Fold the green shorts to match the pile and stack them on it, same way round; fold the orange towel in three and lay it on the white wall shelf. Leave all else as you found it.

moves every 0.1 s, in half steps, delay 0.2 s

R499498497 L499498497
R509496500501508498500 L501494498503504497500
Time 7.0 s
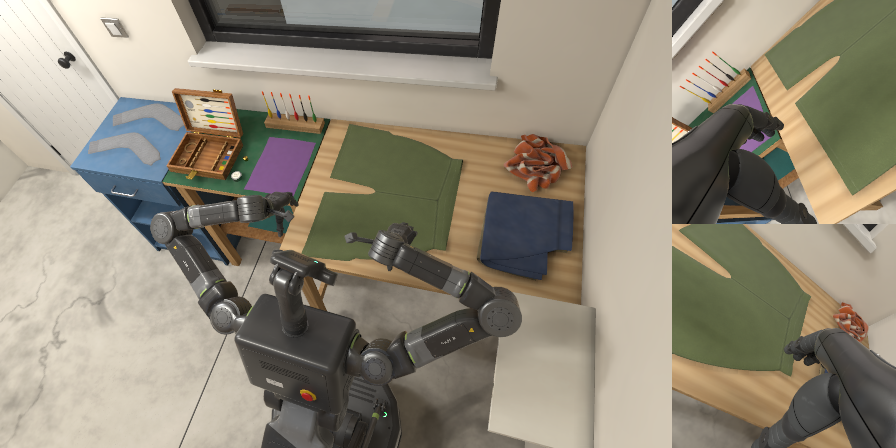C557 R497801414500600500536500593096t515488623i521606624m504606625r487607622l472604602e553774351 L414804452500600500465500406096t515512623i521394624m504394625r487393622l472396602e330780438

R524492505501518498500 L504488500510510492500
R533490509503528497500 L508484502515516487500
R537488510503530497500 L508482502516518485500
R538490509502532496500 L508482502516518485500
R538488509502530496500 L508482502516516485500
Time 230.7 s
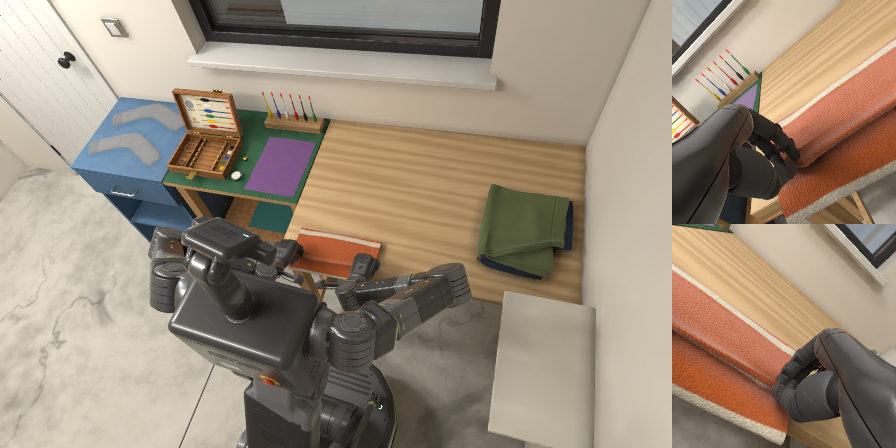C557 R470846424510594533527466590000t516545622i517559626m503555625r487550622l473552610e527775371 L413847442510594533472534410000t516456623i525444626m504445625r488450622l472448609e329782423

R499498502496500500500t496486501i501505499m500509500r500508500l500508500 L501498503497500503500t501513501i498493499m500493500r500492500l501493500
R500496500495500502500t498494501i501502500m500503500r500502500l500502500 L501496503495500502500t500506501i499497500m500498500r500498500l500496500
R502496501495500502500t500493500i500507500m500507500r500506500l500507500 Lt500507500i500493500m500493500r500493500l500492500
R502496501t501498500i500503500m500502500r500503500l500503500 L500498500496500500500t500502500i500497500m500497500r500497500l500495500
R500498500496500500500t501494500i500507500m500507500r500507500l500507500 L502498501496500500500t500506500i500493500m500493500r500493500l500492500
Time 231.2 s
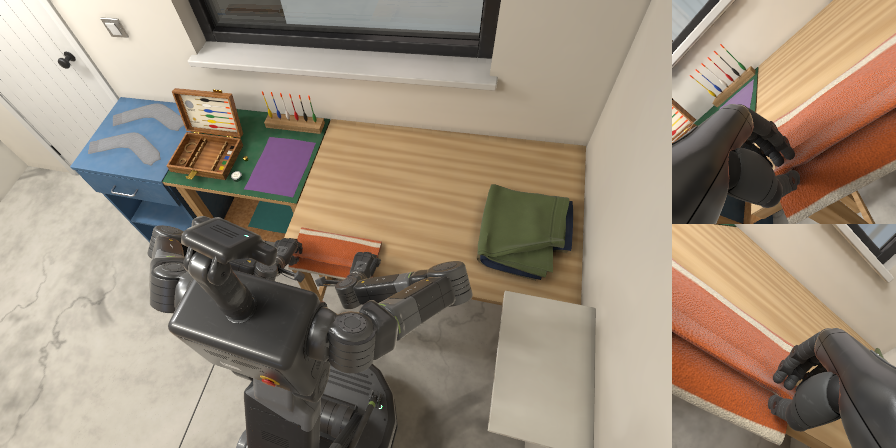C557 R470846425509596528528470591015t514531625i521561625m504562625r487561622l472563610e528773371 L413846442509596528472529409015t515469624i521438625m504439625r488439622l472437609e329781424

R499498502495500502500t500498500i500502500m500502500r500502500l500502500 L502496501495500502500t500502500i500498500m500497500r500498500l500498500
R499498502495500502500t500494500i500506500m500507500r500507500l500507500 L500498500495500502500t500507500i500494500m500493500r500493500l500494500
R502498501497500503500t500498500i500502500m500502500r500502500l500502500 L500498500495500502500t500502500i500498500m500498500r500498500l500498500
R502498501495500502500t500493500i500507500m500507500r500507500l500507500 Lt500507500i500493500m500493500r500493500l500493500
Rt500498500i500502500m500502500r500502500l500502500e501490507 L502496501497500503500t500503500i500497500m500498500r500498500l500497500
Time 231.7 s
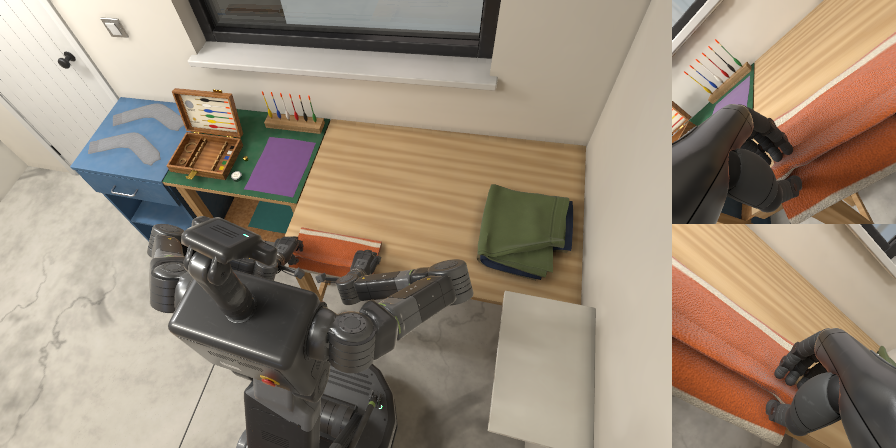C557 R470846425508597524528474593028t515525624i521569625m504569625r487569622l472571610e528772372 L413846443508597524471525408029t515475624i521431625m504431625r488431622l472429609e329780424

R500496500496500500500t500493500i500507500m500507500r500507500l500507499 L502496501495500502500t500507500i500493500m500493500r500493500l500493500
R500496500495500502500
Rt500495500 L500498500497500501500
Rl500502500 Lt500502500
hold
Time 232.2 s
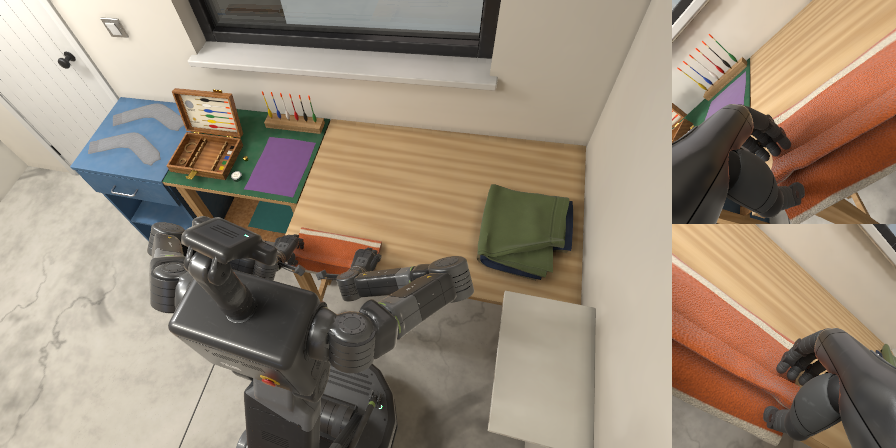C557 R470846425506598521528478593042t515519624i521576625m504576625r487576622l472578609e529770373 L413846443507598521471522407043t515482624i521424625m504424625r488424622l472421609e329779425

hold
L499498497
Le500494504
hold
R500500500
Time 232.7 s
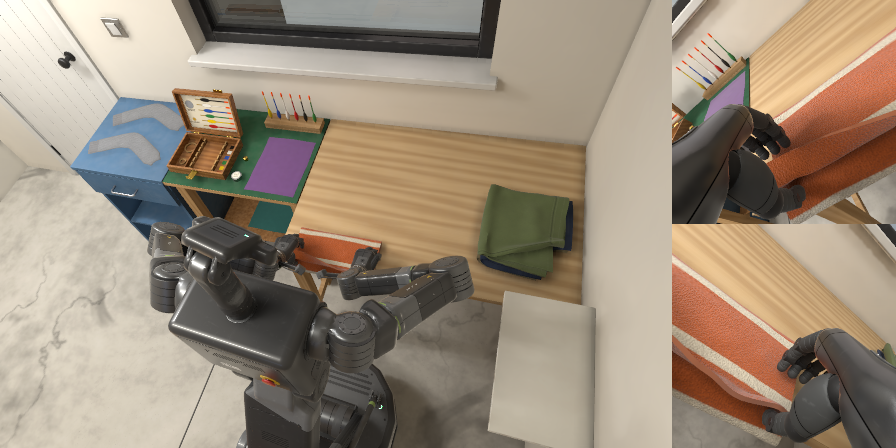C557 R470846425506598520529479594046t515516624i521577625m504577625r487578622l472580609e529770373 L413846443506598520471521407046t515483624i521423625m504423625r488422622l472420609e329779425

hold
R501500498
hold
hold
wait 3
R500498500 B498500500
